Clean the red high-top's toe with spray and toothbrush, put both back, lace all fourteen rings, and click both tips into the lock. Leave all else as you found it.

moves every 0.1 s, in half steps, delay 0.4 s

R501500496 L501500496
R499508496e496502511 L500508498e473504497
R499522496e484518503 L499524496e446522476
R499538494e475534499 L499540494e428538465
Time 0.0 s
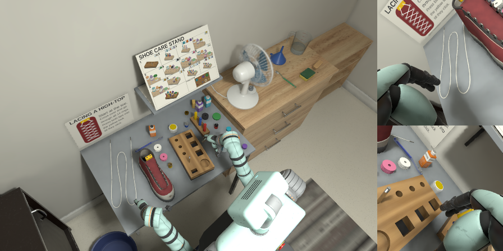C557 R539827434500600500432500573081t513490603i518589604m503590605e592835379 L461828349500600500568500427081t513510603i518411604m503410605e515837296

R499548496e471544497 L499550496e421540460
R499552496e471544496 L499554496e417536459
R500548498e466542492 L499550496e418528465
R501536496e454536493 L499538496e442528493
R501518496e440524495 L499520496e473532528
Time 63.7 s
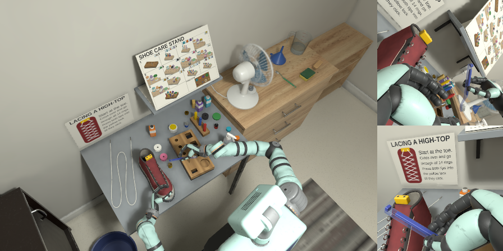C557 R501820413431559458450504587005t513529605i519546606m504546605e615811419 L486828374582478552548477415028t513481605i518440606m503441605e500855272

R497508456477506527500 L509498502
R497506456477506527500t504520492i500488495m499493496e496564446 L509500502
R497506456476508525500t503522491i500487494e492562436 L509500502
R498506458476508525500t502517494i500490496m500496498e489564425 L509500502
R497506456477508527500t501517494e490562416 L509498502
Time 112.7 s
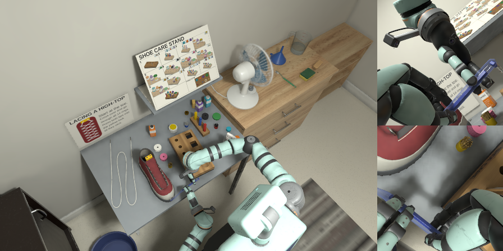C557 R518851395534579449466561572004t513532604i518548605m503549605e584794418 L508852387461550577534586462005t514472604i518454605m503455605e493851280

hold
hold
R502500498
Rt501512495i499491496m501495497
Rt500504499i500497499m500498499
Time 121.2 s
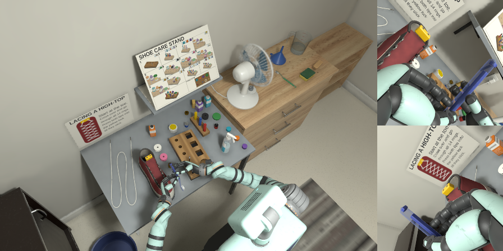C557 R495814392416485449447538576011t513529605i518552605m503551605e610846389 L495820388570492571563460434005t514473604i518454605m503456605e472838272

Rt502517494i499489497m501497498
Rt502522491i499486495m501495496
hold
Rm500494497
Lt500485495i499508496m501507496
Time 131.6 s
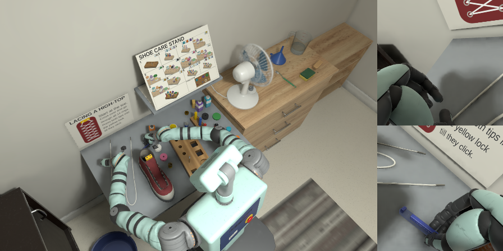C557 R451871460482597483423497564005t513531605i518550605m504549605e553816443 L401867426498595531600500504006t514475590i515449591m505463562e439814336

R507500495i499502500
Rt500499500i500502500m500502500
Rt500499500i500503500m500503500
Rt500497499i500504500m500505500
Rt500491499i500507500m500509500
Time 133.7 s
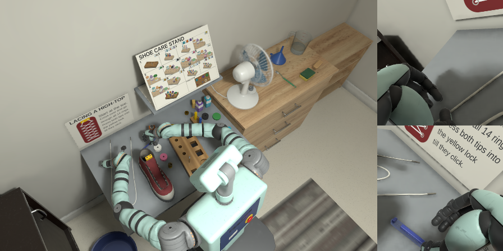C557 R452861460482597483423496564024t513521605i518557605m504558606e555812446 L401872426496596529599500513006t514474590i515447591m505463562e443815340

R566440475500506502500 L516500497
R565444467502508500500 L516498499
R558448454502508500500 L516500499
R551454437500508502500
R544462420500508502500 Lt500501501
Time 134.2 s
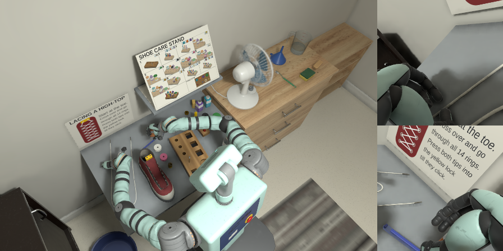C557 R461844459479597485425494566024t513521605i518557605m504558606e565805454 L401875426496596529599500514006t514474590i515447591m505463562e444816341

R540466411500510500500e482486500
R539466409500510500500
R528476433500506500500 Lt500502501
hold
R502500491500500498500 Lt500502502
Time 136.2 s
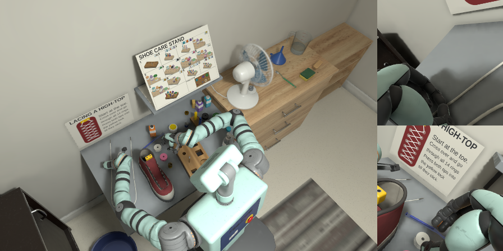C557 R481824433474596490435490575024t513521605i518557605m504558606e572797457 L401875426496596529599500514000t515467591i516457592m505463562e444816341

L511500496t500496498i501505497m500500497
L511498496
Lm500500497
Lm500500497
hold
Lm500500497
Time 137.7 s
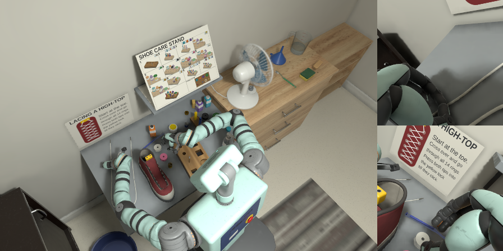C557 R481824433474596490435490575024t513521605i518557605m504558606e572797457 L401875426496596529599500514000t515467590i516457592m505462554e444816341

L511474496m500501502
hold
Lm500500502
L507498495
hold
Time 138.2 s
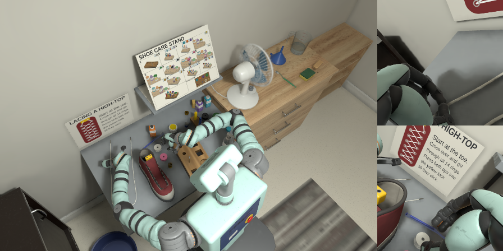C557 R481824433474596490435490575024t513521605i518557605m504558606e572797458 L400870426496596529599500513000t515467591i517457592m505462554e442815340

hold
hold
L507498493
hold
hold
hold
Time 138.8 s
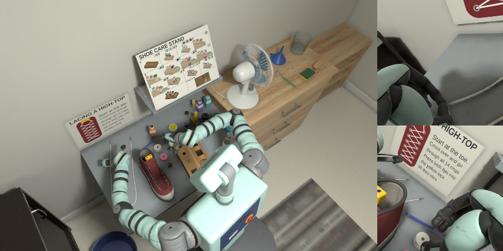C557 R481824433474596490435490575024t513521605i518557605m504558606e572797458 L401869426496596529599500513000t515467591i516457592m505463557e442815340

L511484482498516500500
L514466469498532500500
L513462463498536498500
L511462463498536498500
L512462465498538498500t500497498e476474470
L512460465498538500500i501504497e478470472
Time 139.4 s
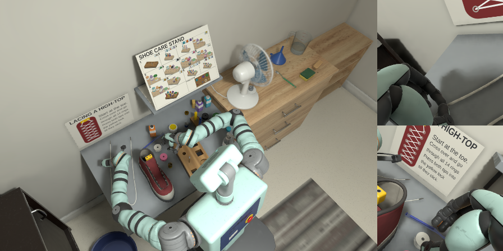C557 R481824433474596490435490575024t513521605i518557605m504558606e572797457 L401867425497596529600500508000t515467591i516457592m505463557e440815337

L512460467498536500500t500496498m500500499
L514462467498536498500i501505497
L515464464498538498500m500500498
L517462464498538500500
L519464462498538500500
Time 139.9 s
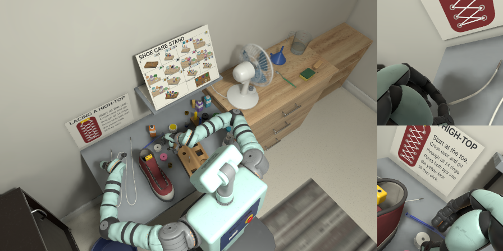C557 R481824433474596490435490575024t513521605i518557605m504558606e572797458 L404856416506596526596501473000t515467591i516457592m505463557e431809320

L521466459496538501500
L523466459496536503500
L523466461498536502500
L525466461498538500500
L525466459498538500500m500499499
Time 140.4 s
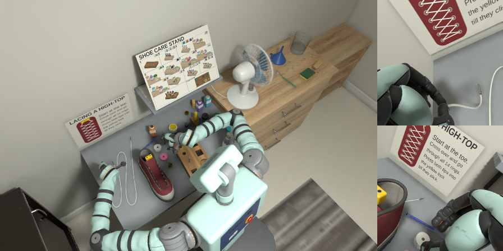C557 R481824433474596490435490575024t513521605i518557605m504558606e572797457 L408846407514597521581501441000t515467591i516457592m506463555e427801305

L523466459498536502500
L523468461496536503500
L523466461496538503500
L523466461498538502500
L525470459498536500500
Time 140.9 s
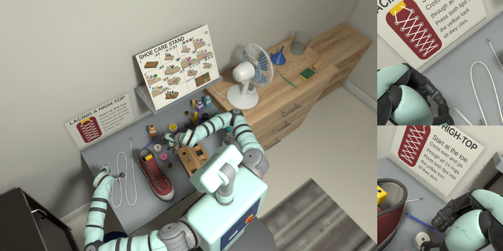C557 R481824433474596490435490575024t513521605i518557605m504558606e572797457 L414837396517598513556501417000t515467591i516457592m506463555e426793293

L528476456498536500500
L532484455500538500500
L536492452500538498500
L537496448500538498500
L537498448500536500500
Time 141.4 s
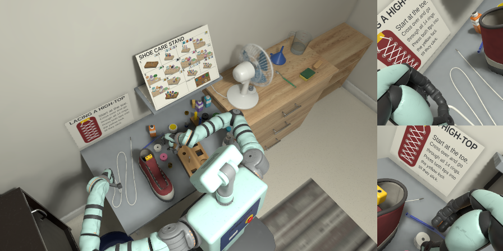C557 R481824433474596490435490575024t513521605i518557605m504558606e572797457 L419828385517598504524500403000t515467591i516457592m506462554e427786284

L539498448500536500500
L539498448500538498500
L537498448500538498500
L535500450500536498500
L529510462500530498500
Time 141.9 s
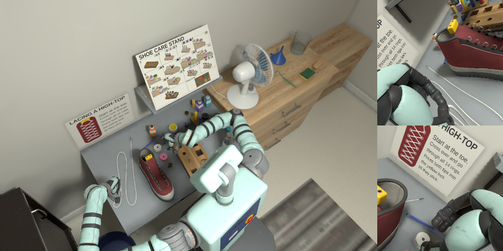C557 R481824433474596490435490575024t513521605i518557605m504558606e572797457 L429826372517599498488500401000t515467591i516457592m506462554e430782274

L524522475500524498500
L523526481500522500500i501504497
L517526484500522500500t500498499i501503498m500501501
L498534500500514500500m500501502
L481542518500508500500
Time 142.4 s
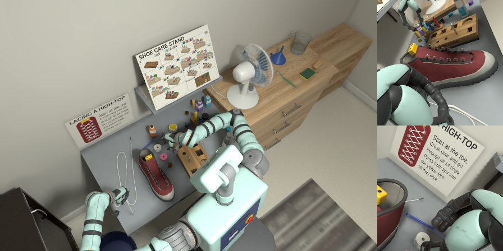C557 R481824433474596490435490575024t513521605i518557605m504558606e572797457 L438826360515599493456500410000t515467591i516457592m506462554e433779268

L475544527m500500502
L473544530500504500500
L473542530500504502500t500497498
L475542527500504502500i500504497
L473544528500504502500t500496498m500500499
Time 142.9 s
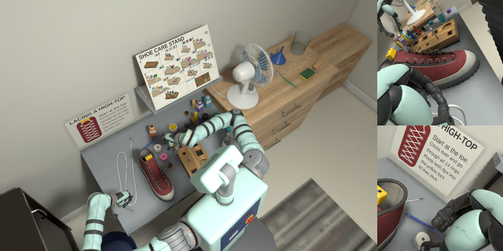C557 R481824433474596491435490575024t513521605i518557605m504558606e572797457 L438835360514598490442500419000t515467591i516457592m506463555e431787272

L473544528500504502500i501505497
L473542528m500500498
L473542530500502502500
L473542530500504502500
L471538530
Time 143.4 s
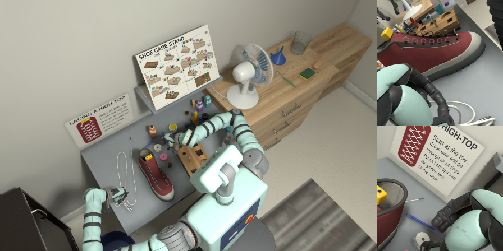C557 R481824433474596491435490575024t513521605i518557605m504558606e572797457 L430847369515598489438500421000t515467590i516457592m506463556e429799284

L472536532503502504500
L470536532503502504500
L469536530500502502500
L472536532500502502500
L478532535503506504500
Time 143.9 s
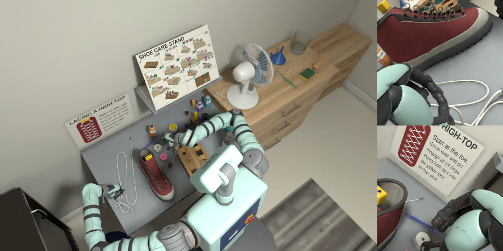C557 R481824433474596491435490575024t513521605i518557605m504558606e572797457 L421859378515598488435500424000t516467590i517457592m506463555e429807297

L488524535505508503500
L500512520
hold
L512492498503502504500i500504497
L516490501t499497499i499503498m500500501
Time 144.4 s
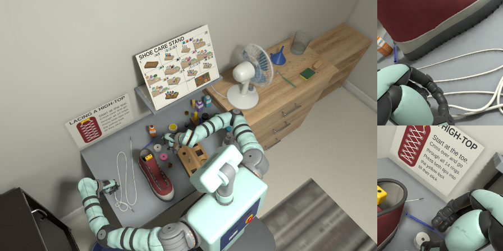C557 R481824433474596491435490575024t513521605i518557605m504558606e572797457 L412869388514598488432501427000t516467590i517457592m506463555e431811316

L519490504
Li500503498m500500502
hold
hold
hold
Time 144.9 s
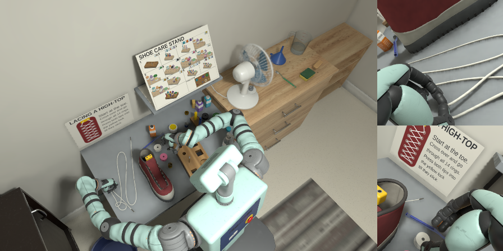C557 R481824433474596491435490575024t513521605i518557605m504558606e572797457 L410872389514598488432500426000t515467590i517457592m506463555e433812322

L524486506
L524486508
L524486508
hold
L524488506m500500501
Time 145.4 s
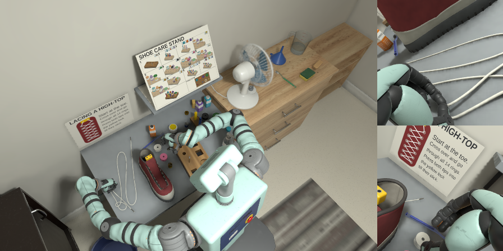C557 R481824433474596490435490575024t513521605i518557605m504558606e572797457 L409873390514598488433500426000t515467591i516457592m506463556e433812322

hold
hold
hold
hold
hold
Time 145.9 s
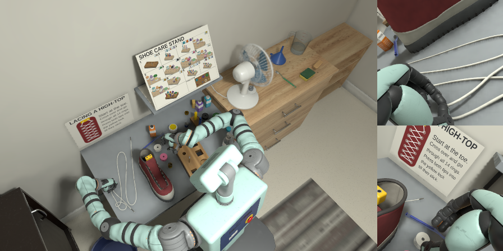C557 R481824433474596490435490575024t513521605i518557605m504558606e572797457 L410872390514598488433500426000t515467591i516457592m506463557e433812321

hold
hold
hold
hold
hold
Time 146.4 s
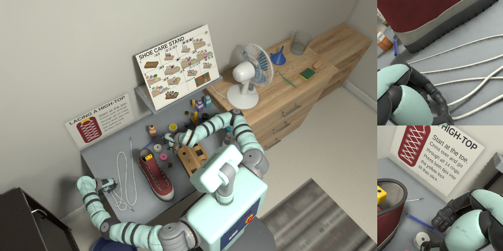C557 R481824433474596490435490575024t513521605i518557605m504558606e572797457 L410872390514598488433500426000t515467591i516457592m506463557e433812321

hold
hold
hold
hold
hold
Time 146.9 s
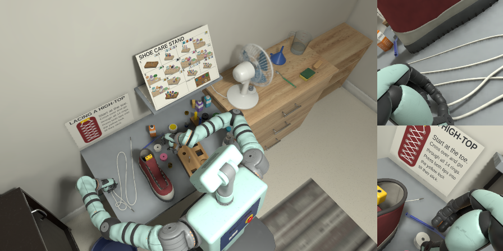C557 R481824433474596490435490575024t513521605i518557605m504558606e572797457 L410872390514598488433500426000t515467591i516457592m506463557e433812321

hold
hold
hold
hold
hold
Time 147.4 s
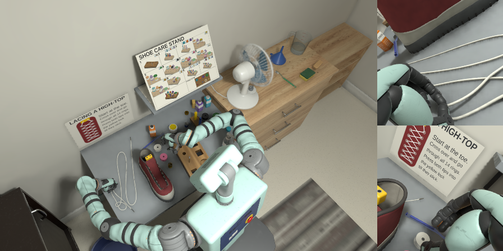C557 R481824433474596490435490575024t513521605i518557605m504558606e572797457 L410872390514598488433500426000t515467591i516457592m506463557e433812321

hold
hold
hold
hold
hold
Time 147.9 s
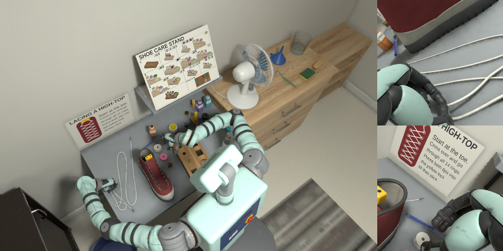C557 R481824433474596490435490575024t513521605i518557605m504558606e572797457 L410872390514598488433500426000t515467591i516457592m506463557e433812321

hold
hold
hold
hold
L522490506t500499499i500502498
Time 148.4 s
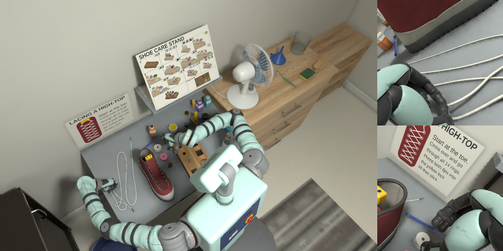C557 R481824433474596490435490575024t513521605i518557605m504558606e572797457 L410872390514598488433500426000t515467591i516457592m506463557e433812321

L524492506t500502500i500497499m500500502
L524492506t500506500i499492499m500501503
L522492506t500507500i499491500m500501503
L522482506m500501503
L521470504m500500502
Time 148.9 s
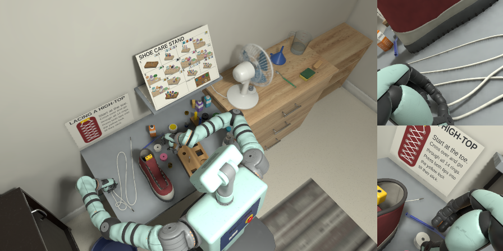C557 R481824433474596490435490575024t513521605i518557605m504558606e572797457 L410872390514598488433500426000t515467591i516457592m506463557e433812322

L519456502t500501500
L522448506504508501500i500499500
L543460520505520503500
L566476536507534505500
L577486542507540505500
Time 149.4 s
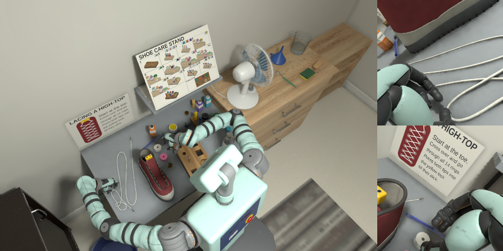C557 R481824433474596490435490575024t513521605i518557605m504558606e572797457 L410871390513598488433500426005t515474590i515448592m506464561e432811321

L580490544509540504500
L580500544509540502500
L581510541509542502500
L581518541509542504500
L577522540509540504500
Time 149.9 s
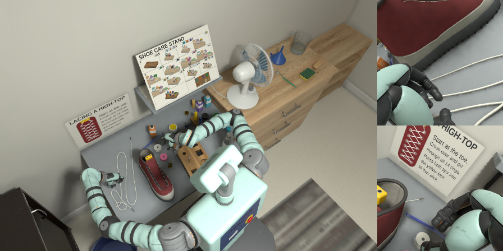C557 R481824433474596490435490575024t513521605i518557605m504558606e572797457 L418865396509599488420500440006t515474590i515447592m506464562e432810324

L556518524507526503500
L530512506
L518508500506506501500
L518504499
L520496500
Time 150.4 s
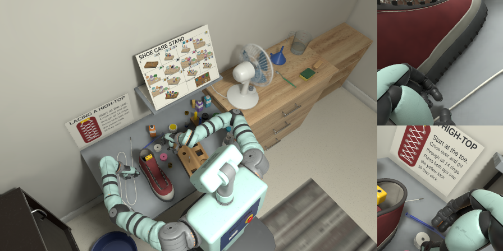C557 R481824433474596490435490575024t513521605i518557605m504558606e572797457 L436870408503600491404501471006t515474590i515447592m506464562e440813338

hold
L523488502
hold
hold
Lt500500501
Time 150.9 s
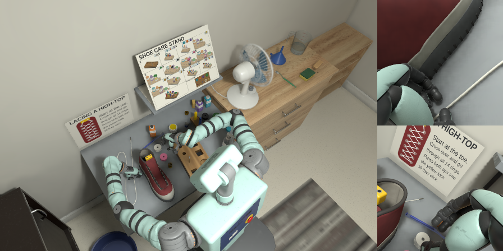C557 R481824433474596490435490575024t513521605i518557605m504558606e572797457 L437875408503600491404500473006t515474590i515447591m506464562e443815341

hold
hold
Li499499501
hold
hold
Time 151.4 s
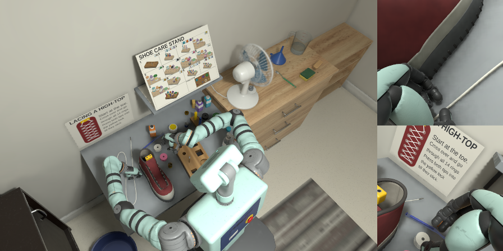C557 R481824433474596490435490575024t513521605i518557605m504558606e572797457 L437875408503600491404500473006t515474590i515447591m506464562e443815341

hold
Lt500501501
hold
hold
hold
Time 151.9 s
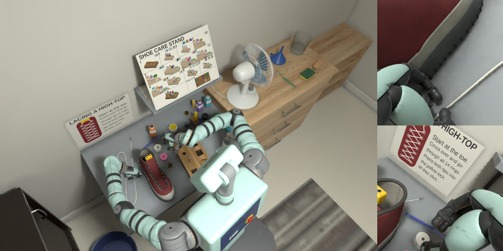C557 R481824433474596490435490575024t513521605i518557605m504558606e572797457 L437875408503600491404500473005t515474590i515447591m506464562e443815341

hold
Lt500497501i500503501
Lt500496500i500504500
L521486502i500505500
Lt500497500i501505500
